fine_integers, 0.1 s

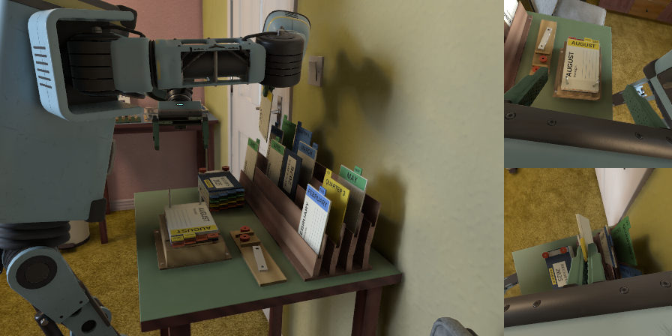R 595 -104 326, 20 46 -87, 89 -45 -3, 3. L 256 -144 225, -38 -64 -67, -86 51 0, 110. Base. Camera -246 -952 470, 64 70 -31, 74 -67 2
59473,-10395,32614,-23749,-14456,-6071,329,25606,-14373,22507,11675,-20478,5169,11000,0,0,0

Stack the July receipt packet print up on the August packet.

57444,-12923,35406,-22749,-13081,-6748,0,25577,-14391,22520,11684,-20475,5186,11000,5,3,0
